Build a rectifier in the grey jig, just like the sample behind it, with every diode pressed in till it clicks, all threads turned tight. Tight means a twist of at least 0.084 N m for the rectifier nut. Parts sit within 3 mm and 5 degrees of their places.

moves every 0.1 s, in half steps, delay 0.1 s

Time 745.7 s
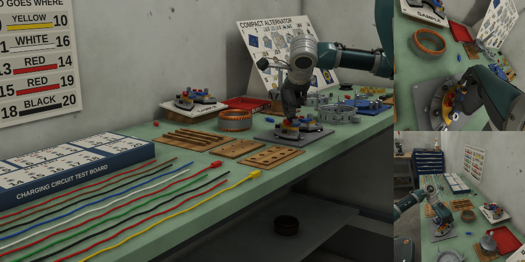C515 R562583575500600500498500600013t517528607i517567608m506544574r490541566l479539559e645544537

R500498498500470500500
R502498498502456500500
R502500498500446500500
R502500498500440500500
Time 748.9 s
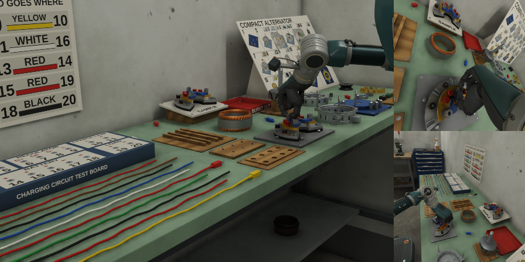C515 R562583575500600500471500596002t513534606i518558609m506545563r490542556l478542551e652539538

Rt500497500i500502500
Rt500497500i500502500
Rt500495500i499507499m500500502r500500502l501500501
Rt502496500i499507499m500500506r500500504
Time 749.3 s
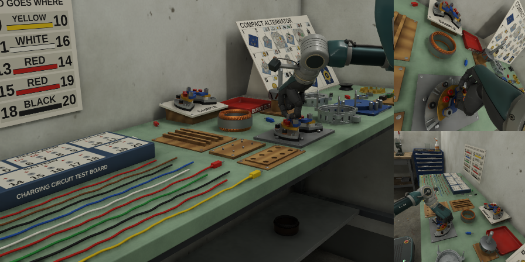C515 R562583574500600500471500596006t512531606i518560609m506544563r490541556l478541552e652539538

Rt504498500m500500506r500499503l501499505
Ri500501500m500500506r500499506
Rt503500500m500500505l500499503
Rm500500504r500500504l500500502
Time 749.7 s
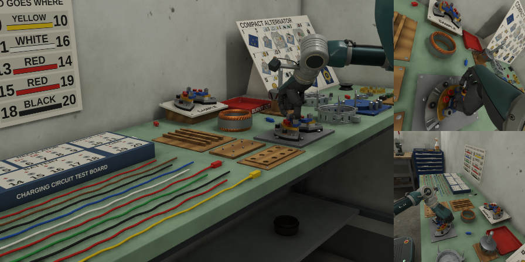C515 R562583574500600500471500596012t516528606i517567608m506544570r490540561l479540556e652539538

Rt501500500l500500502
Rr500500502
hold
R500496498l500500501
R500484496500498500500
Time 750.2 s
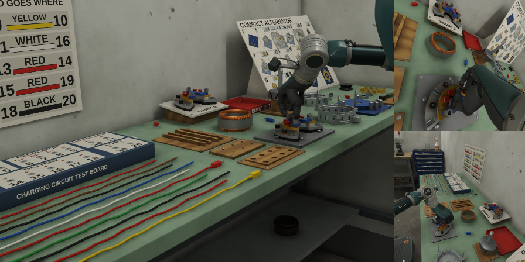C515 R562583574500600500471500596012t517528606i517566608m506544574r490540566l478539559e652539538

R500472494500492500500
R501476490500472500500
R503490486500450500500
R503498482500436500500
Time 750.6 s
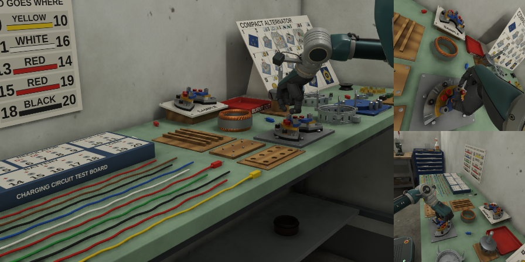C515 R562579573500600500458500591012t517528606i517566608m506544574r490540566l478539559e654536539

R503498480500432500500
R503498478500430500500
R503500478500430500500
R501500480498430502500
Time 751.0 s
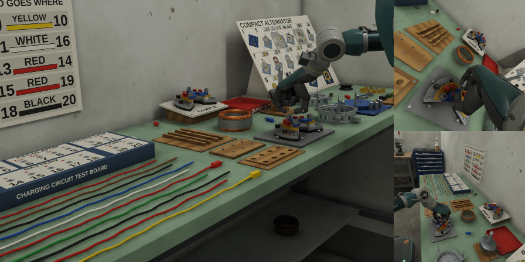C515 R563579569501600501416501554012t517528606i517566608m506544574r490540566l478539559e664523541

R501498480498430502500
R503498480500430502500
R503498480500428500500
R501498480500428500500
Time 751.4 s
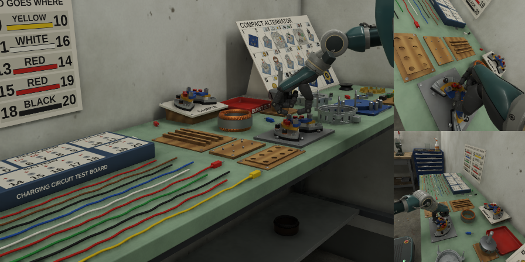C515 R563579565501600501400501505012t517528606i517566608m506544574r490540566l478539559e664518543

R501500478498430500500
R501500478498432500500
R501498480500436500500
R501498484500450502500
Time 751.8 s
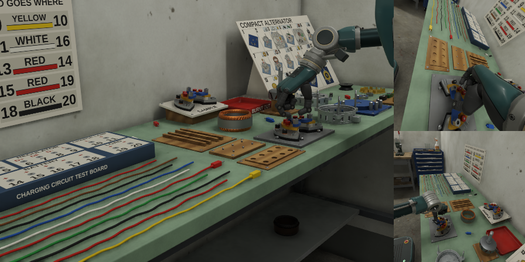C515 R563579561500600500410500457012t517528606i517566608m506544574r490540566l478539559e658523544

R501498488500466500500
R502498494500482500500
hold
hold
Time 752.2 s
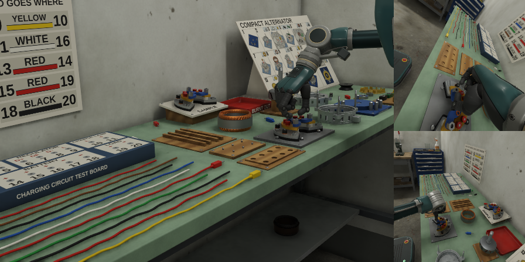C515 R563579560500600500418500443012t517528606i517566608m506544574r490540566l478539559e656525545

hold
R500508496
R500516496
R502520496
R500518496t500503500i500497500
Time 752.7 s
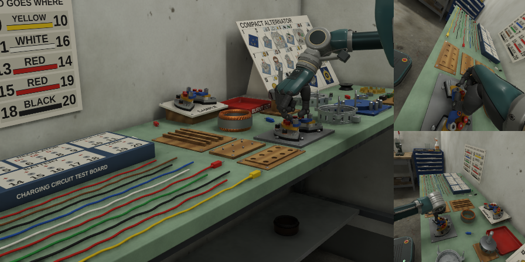C515 R563581560500600500418500443012t517528606i517566608m506544574r490540566l478539559e655525545

R500510496t500505500i500494500
hold
Ri501494500
Rt500502500i501494500
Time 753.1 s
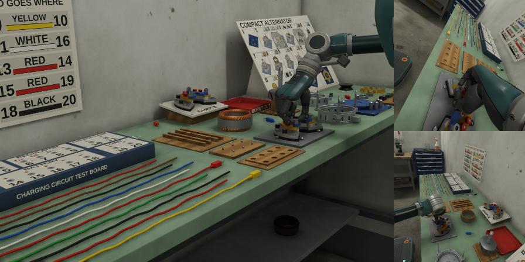C515 R563583560500600500418500443005t517532606i518561608m506544574r490540566l478539559e655526544

Rt500497500i501494500
Rt500498500i500499499
Rt501507496i501493495m500500499r500500499l501500499
Rt502515493i503487491m500500497r500500497l501500497
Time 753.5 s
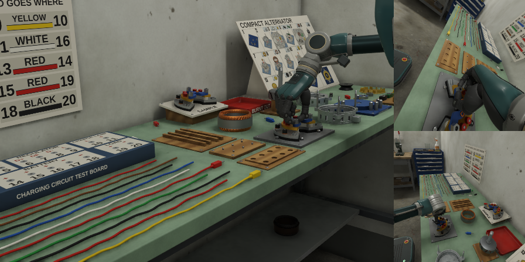C515 R563583560500600500418500443005t517530607i519557608m506544574r490540566l478539559e655526544

Rt503519490i504483488
R500498498500502500500t502518490m500500497r500500497
R502498498500520500500t502519489i504480487m500500497r500500497l500500498
R502500496502544500500m500500497l500500498
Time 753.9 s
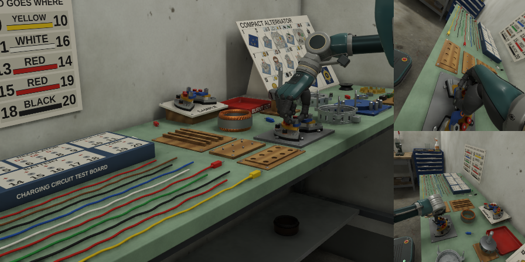C515 R563583560500600500417500445002t518533606i518557608m506544570r491540563l479540556e656526544

R504500496502566498500m500500497r500500497l500500498
R504502498500580498500i504480486m500500497r500500497l500501498
R504502496500582498500
R502502494500580500500m500500497r499501498l500501498e529506480
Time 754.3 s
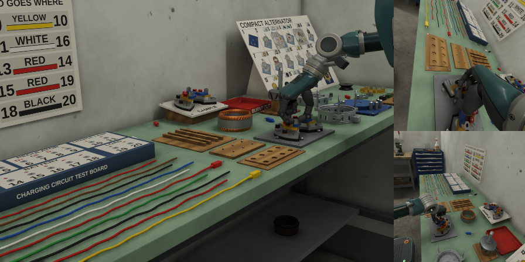C515 R563583560501600500400501491002t518534607i519557609m506544566r491540559l479540554e665519542

R502502494500584500500e518546467
R502502494502590500500
R502500496502592500500m500501498r500501499l500501499e490574464
R502500496500590500500
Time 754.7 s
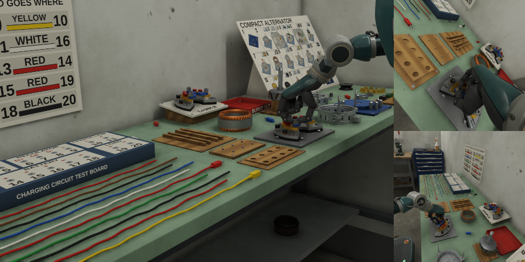C515 R564583560500600500410500543002t517534607i519557609m506544564r490541558l478541552e667527537

R502500496500582498500
R502500496502574498500r500501499l500500499
R502500496502566498500
R502500496500560498500
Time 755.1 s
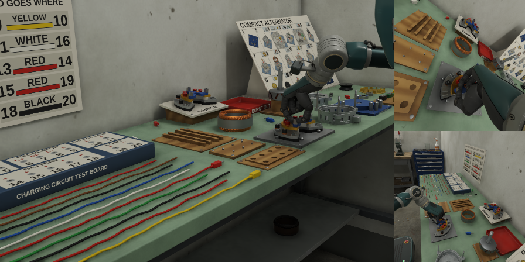C515 R564583560500600501455499589002t515534607i519557609m506545562r490542556l478542551e657546529

R502500496500552498500
R502500496500544498500
R502500496500534500500
R502500496500524500500
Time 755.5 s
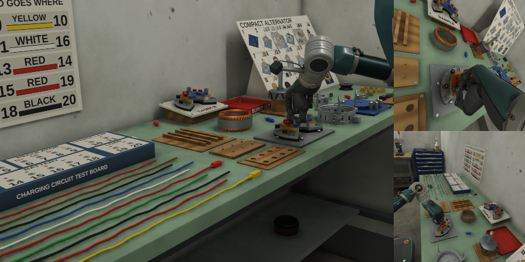C515 R564583560500600501488499599002t513534607i519557609m506545562r490542556l478542551e648554526

R502500496498516498500t508519488r500501499
R502500496498510498500
R502500496500500500500
R502500496500490500500t509519489i504481486
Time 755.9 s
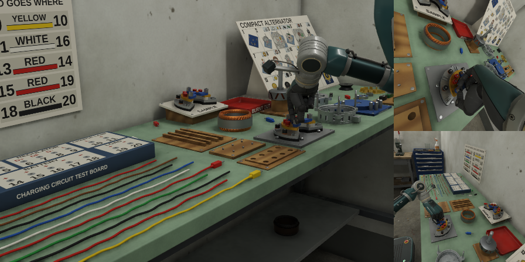C515 R564583560500600500498500600002t512534607i519557609m506545562r490543556l478542551e646555526

R502500496500488498500t504509495i501490494
Rt499500500i500499500
Rt500499500i501501500
Rt500498500i501502500
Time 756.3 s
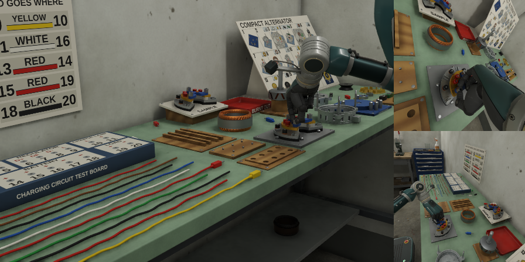C515 R564583560500600501492499600003t512533607i518558610m506545562r490543555l478542551e647554526

Rt500497500i500502500
Rt500496500i500503500
Rt502494500i499508499m500499505r500499502l500499501
Rt504497499i499506498m500498507r500498506l501498505
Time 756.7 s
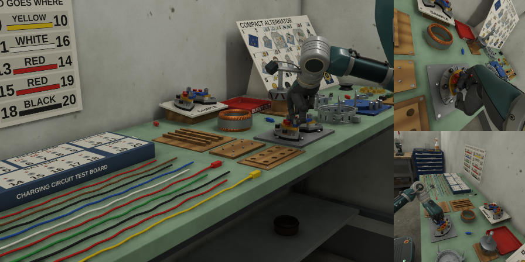C515 R564583560501600500492500600007t512530607i519560610m506545562r490543555l478542551e647554526

Rm500498508r500499505l501499504
Rm500500506r500499507l501499506
Rt501501500m500501505
Rt501501500r500499504l500499504
